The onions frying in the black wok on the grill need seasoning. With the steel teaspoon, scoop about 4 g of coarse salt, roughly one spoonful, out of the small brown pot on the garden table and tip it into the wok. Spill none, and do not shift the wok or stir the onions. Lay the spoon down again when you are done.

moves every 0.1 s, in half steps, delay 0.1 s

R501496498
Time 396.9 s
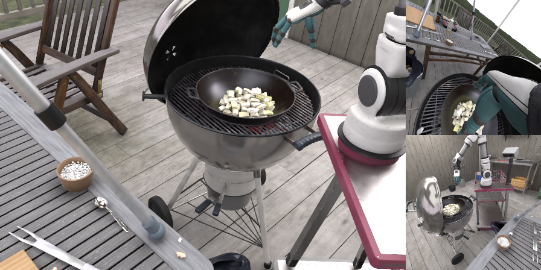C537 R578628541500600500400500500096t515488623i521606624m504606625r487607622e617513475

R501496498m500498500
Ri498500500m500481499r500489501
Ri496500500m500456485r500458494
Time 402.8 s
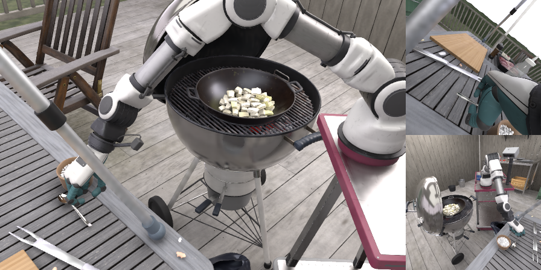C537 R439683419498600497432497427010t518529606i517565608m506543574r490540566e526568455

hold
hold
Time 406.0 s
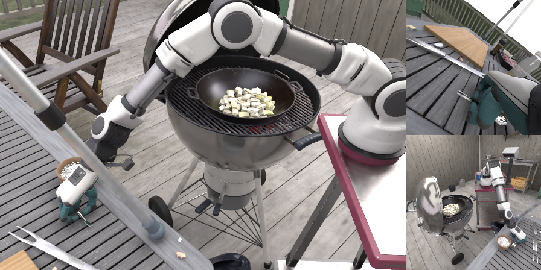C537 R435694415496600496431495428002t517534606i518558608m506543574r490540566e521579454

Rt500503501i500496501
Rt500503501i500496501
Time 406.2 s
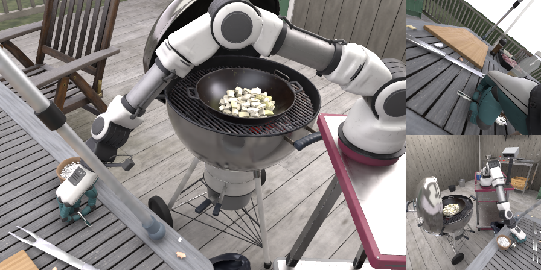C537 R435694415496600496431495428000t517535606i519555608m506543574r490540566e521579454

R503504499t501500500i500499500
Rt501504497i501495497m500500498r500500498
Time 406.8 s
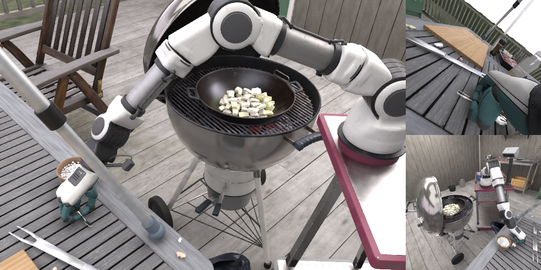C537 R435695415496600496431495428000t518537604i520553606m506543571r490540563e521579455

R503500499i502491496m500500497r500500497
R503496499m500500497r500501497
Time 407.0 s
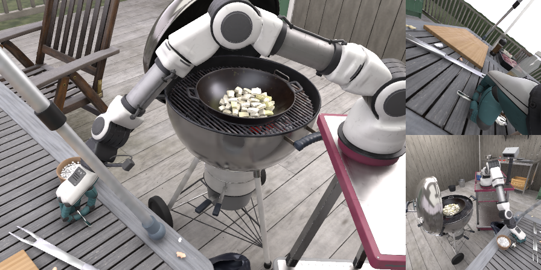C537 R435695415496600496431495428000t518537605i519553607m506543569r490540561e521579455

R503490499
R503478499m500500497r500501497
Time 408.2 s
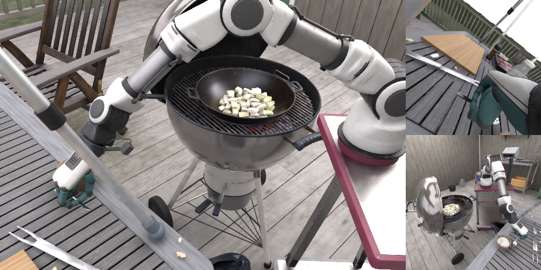C537 R435682415496600496430495428000t518537606i519552607m507544569r490541561e525570452

R502488501498500499500m500500501
R503474502498502496500
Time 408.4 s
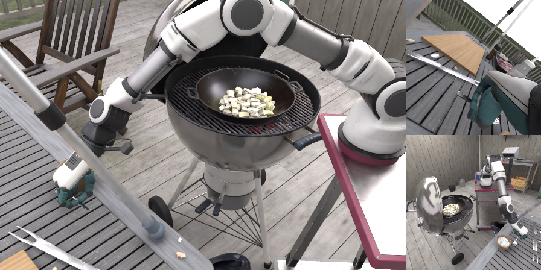C537 R435682415497600496430495428000t518537606i519552608m507544569r490541561e526570452

R504454505496504491500
R505440508493506484500r500500501
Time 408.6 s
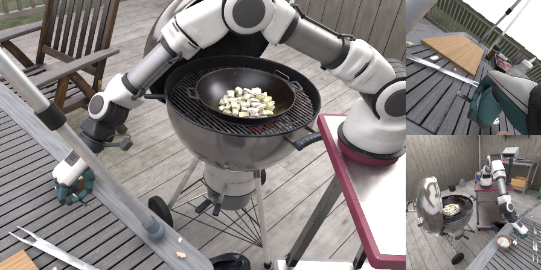C537 R435677415500600494429496430000t518537606i519552608m507544569r490541561e527567451

R506434518487508475500
R507434523482510468500e501498494
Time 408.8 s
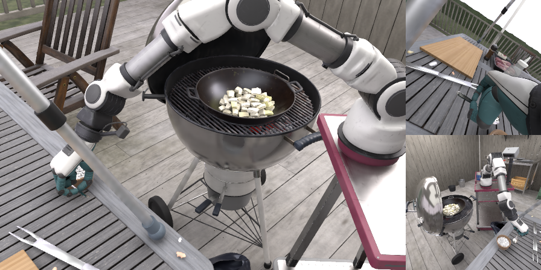C537 R436670417508599490427499432000t518537606i519552608m507544569r490541562e528565450

R507454530481512462500
R506474528479514461500
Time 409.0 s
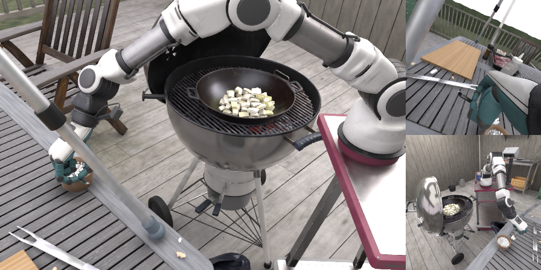C537 R437665419518597484425503434000t518537606i519552608m507544569r490541562e528565449

R503492530481514462500
R502498527484512469500
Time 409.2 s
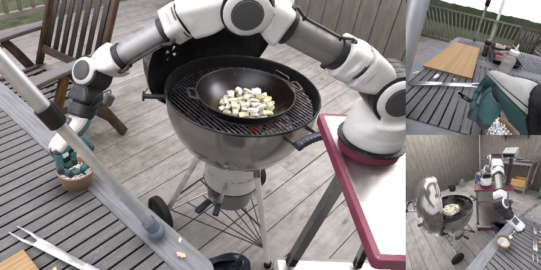C537 R438663422531592476422509438000t518537606i519552608m507544569r490541562e526568451

R503500518489508477500
R503498511492504486500
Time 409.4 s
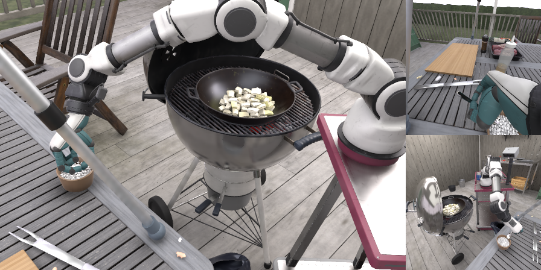C537 R438664424540587469421515440000t518537606i519552608m507544569r490541562e524573454

R502500504495502492500
R502498501
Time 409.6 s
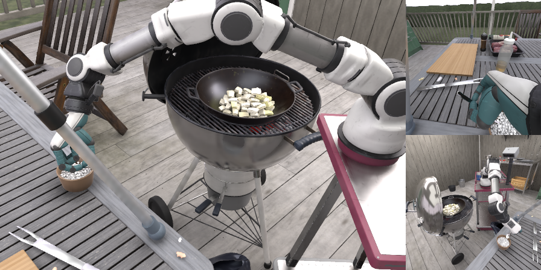C537 R439664425543584467421517441000t518537606i519552608m507544569r490541562e523576455

hold
hold
hold
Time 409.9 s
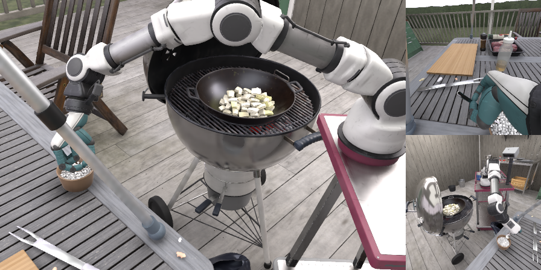C537 R438664425544583466421517441000t518537606i519552608m507544569r490541562e522576456

hold
hold
R502496497
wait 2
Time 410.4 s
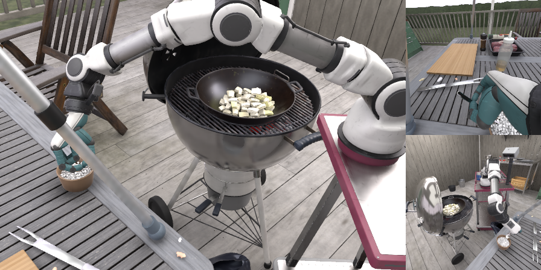C537 R438664425544583466421517441000t518537606i519552608m507544569r490541562e522576456

hold
R500506500
R498514503
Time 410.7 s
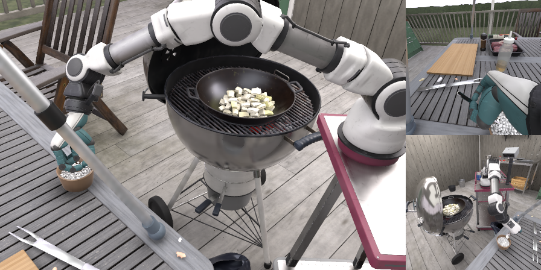C537 R438664425544584466421517441000t518537606i519552608m507544569r490541562e522577456

R497522508
R496526510
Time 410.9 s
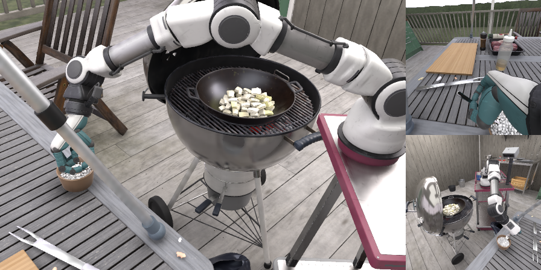C537 R438666426544584466421517441000t518537606i519552608m507544569r490541562e522578456

R496520507
R496516507502502501500
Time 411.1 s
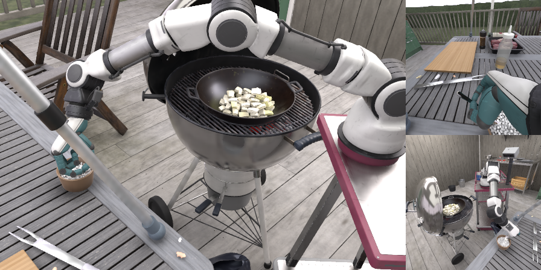C537 R437670427544583466421517441000t518537606i519552608m507544569r490541562e520581457

R496512507
R496510507
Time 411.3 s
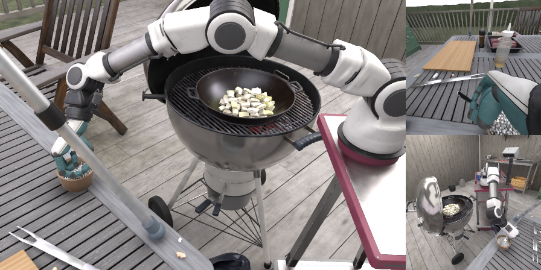C537 R437671428543584467421518442000t518537606i519552608m507544569r490541562e520582457

R497512508
R497512508
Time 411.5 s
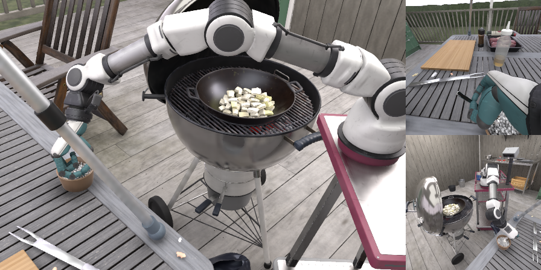C537 R436673429543584467421518442000t518537606i519552608m507544569r490541562e519584458

R496512507503500502500
R496512507509500505500
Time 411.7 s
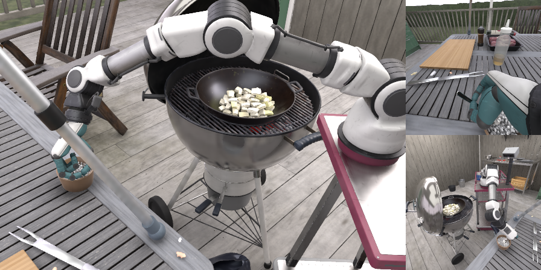C537 R435674430543584467421518442000t518537606i519552608m507544569r490541562e519585458

R497512505513500510500
R497512505516500512500
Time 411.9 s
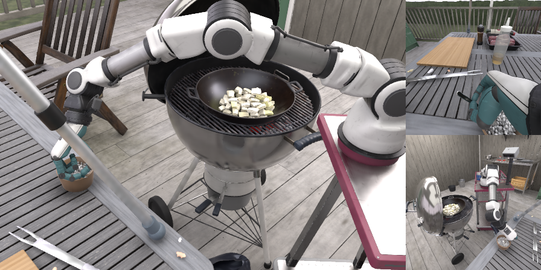C537 R435676431541586470420518442000t518537606i519552608m507544569r490541562e519585458

R498510503519500512500
R500510504520500513500
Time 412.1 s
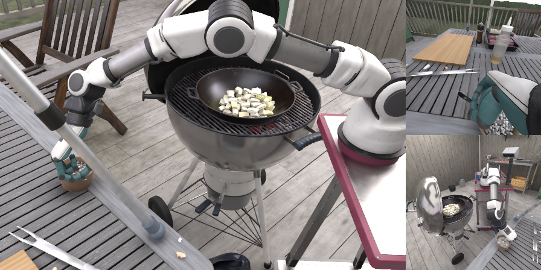C537 R434678432537590476419518444000t518537606i519552608m507544569r490541562e520583456

R501506503521500515500
R502502501521500515500e512476462
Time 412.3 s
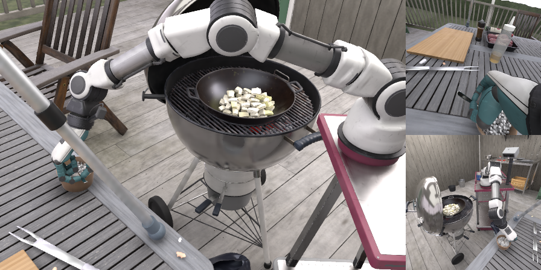C537 R434680433531594484418518445000t518537606i519552608m507544569r490541562e521579452

R502500497524500515500
R504498493524500515500
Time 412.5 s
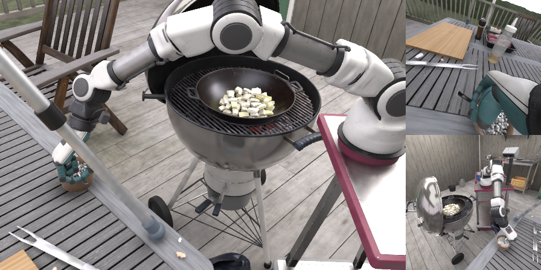C537 R433680433527596490417518446000t518537606i519552608m507544569r490541562e522578450

R507498493524500515500
R509498489523500516500
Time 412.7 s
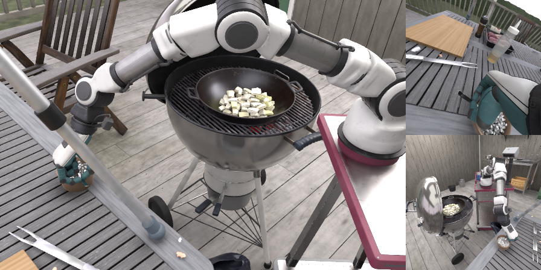C537 R434681432520598501416518448000t518537606i519552608m507544569r490541562e525573443

R508498486521500515500
R510494487520500513500t500505497i500498500
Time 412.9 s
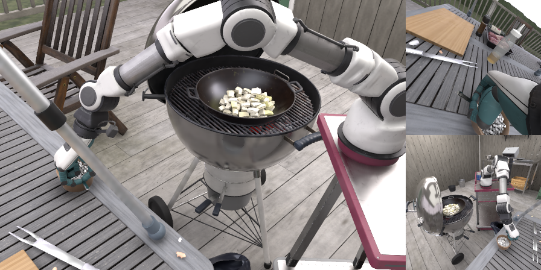C537 R434681431514599508415516450000t518537606i519552608m507544569r490541562e527571439

R511494486520500513500
R510492487519500512500
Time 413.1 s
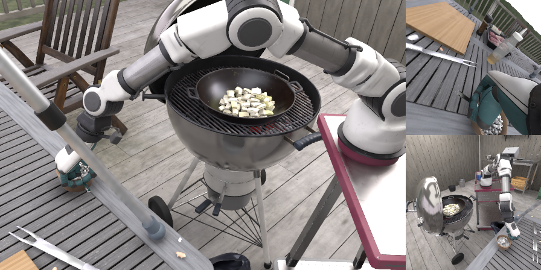C537 R435681431511598514415516451000t518537606i519552608m507544569r490541562e528570437

R507492488515500509500
R506494490508500510500
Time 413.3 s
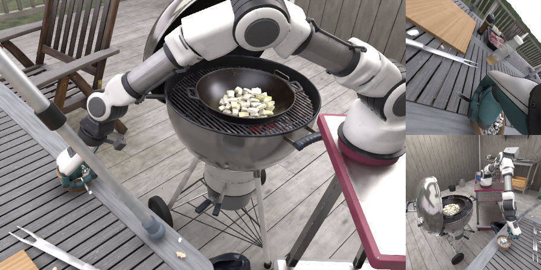C537 R435680430507598520414516452000t517538606i519552609m507544569r490541562e530568432

R506498494497500517500
R504500500487500525500
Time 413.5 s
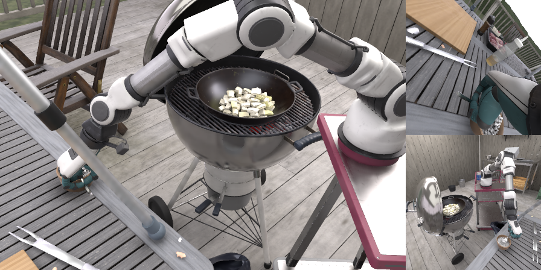C537 R436680429500598521413511452000t517538606i519552609m507544569r490541562e532565434

R505502503485502524500
R506496501486502519500
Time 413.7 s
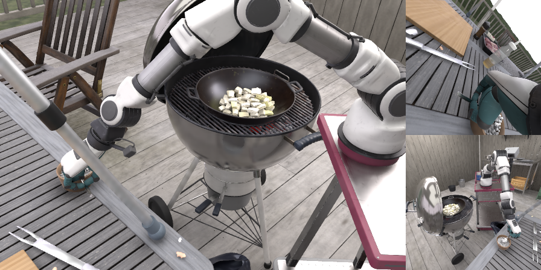C537 R436681429493598517412502452000t517538606i519553609m507544569r490541562e531563442

R504492498487500518500
R502494501495500509500
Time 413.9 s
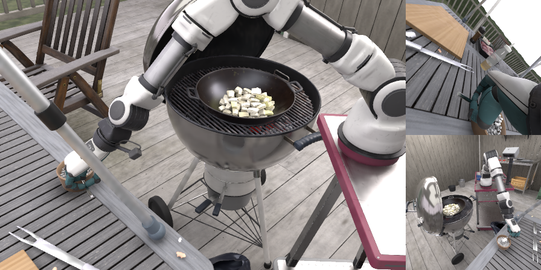C537 R436681428487598512412494453000t517538606i519553609m507544569r490541562e529563459

R501498498504500493500
R500498493511498483500
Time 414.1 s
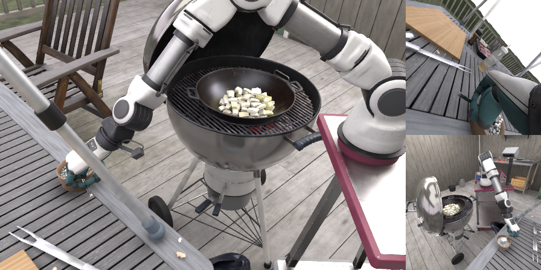C537 R436681428487598512412495452000t517538606i519553609m507544569r490541562e529564463

R497492501512498481500i501497498
R497486498513498480500
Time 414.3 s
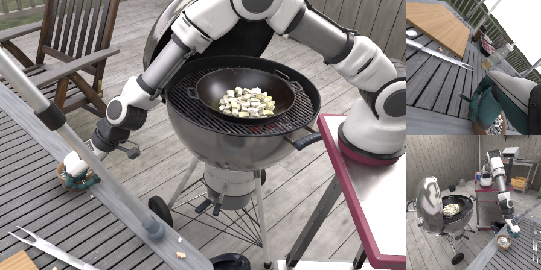C537 R436681429492598515412501452000t517538606i519553609m507544569r490541562e529563454

R497488493516498477500e511538361
R500490493520500475500e504548399
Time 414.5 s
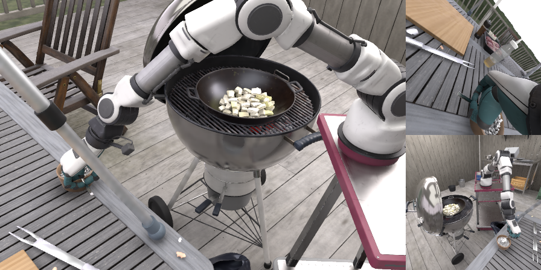C537 R436680429502598521414513451000t517538606i519553608m507544570r490541562e532566430

R501496498519500474500e497554430
R500498500519498474500
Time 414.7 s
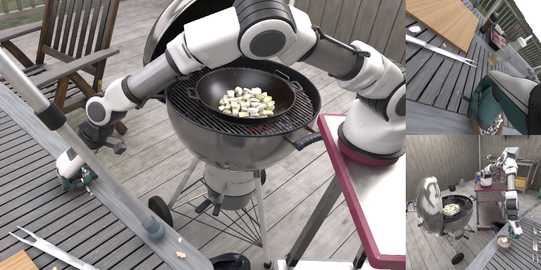C537 R436680429510596527415522452000t517538606i519553608m507544570r490541562e532569426

R501500498520498472500
R503498499511500486500
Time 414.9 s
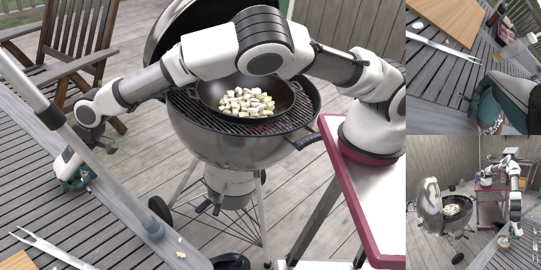C537 R436680429519592534418534453000t517538606i519553608m507544570r490541562e531575420

R502498501494502510500
R502496501483502527500
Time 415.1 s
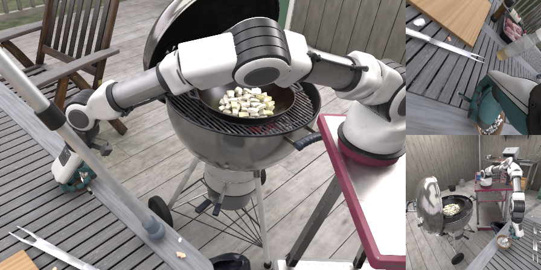C537 R436680429521591536419537454000t517538606i519553608m507544570r490541562e530579417

R503496502480502532500
R504494500485500524500
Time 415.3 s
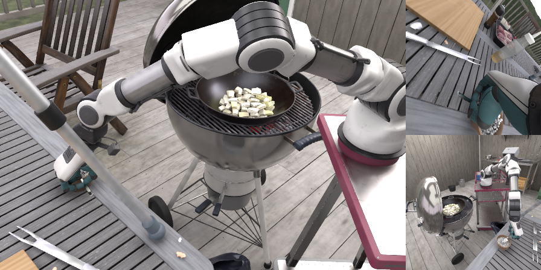C537 R436680429511595529415524453000t517538606i519553608m507544570r490541562e532573420

hold
R502496497499500502500
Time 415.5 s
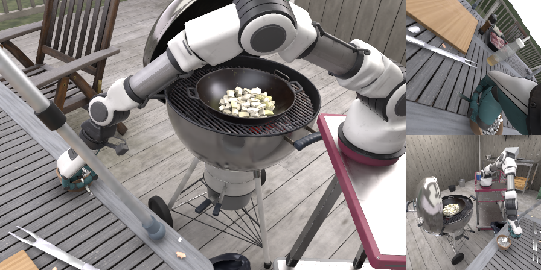C537 R436680429504597524414516452000t517538606i519553608m507544570r490541562e532567427

hold
hold
